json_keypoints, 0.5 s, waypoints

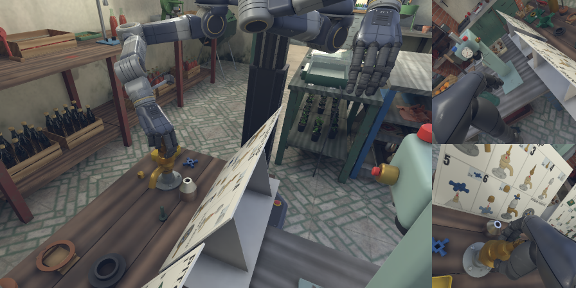R 543 -139 126, 0 0 -100, 41 91 0, 32, tips 14 23 124, 24 70 125, 5 70 125, -9 40 59, -21 39 54. L 422 292 375, 0 0 -100, -100 0 0, 96, tips 15 12 123, 21 -106 124, 4 -106 125, -13 -107 122, -28 -104 102. Base. Camera 1022 224 546, -76 -32 -56, -41 91 4
{"right": {"points": [543.0, -138.7, 245.6, 531.8, -162.5, 125.7, 553.2, -115.4, 125.5], "thumb": [13.6, 23.4, 123.9], "index": [23.7, 70.1, 125.0], "middle": [5.4, 70.3, 124.5], "ring": [-9.4, 39.5, 59.2], "little": [-20.7, 39.0, 54.0]}, "left": {"points": [421.8, 291.7, 494.5, 363.6, 292.0, 374.6, 479.6, 292.0, 374.4], "thumb": [15.1, 12.0, 123.1], "index": [21.1, -105.7, 124.2], "middle": [4.0, -106.2, 125.3], "ring": [-12.5, -106.9, 121.5], "little": [-28.1, -104.4, 102.2]}, "base": [0.0, 0.0, 0.000]}

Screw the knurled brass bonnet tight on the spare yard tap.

{"right": {"points": [542.3, -137.1, 245.6, 524.6, -145.3, 125.7, 558.8, -129.0, 125.5], "thumb": [17.6, 51.1, 114.9], "index": [21.8, 58.2, 122.0], "middle": [5.4, 58.6, 120.6], "ring": [-10.4, 40.5, 57.2], "little": [-20.7, 40.0, 52.0]}, "left": {"points": [421.4, 292.8, 494.6, 363.2, 293.0, 374.7, 479.2, 293.1, 374.5]}, "base": [-0.5, 0.1, -0.001]}
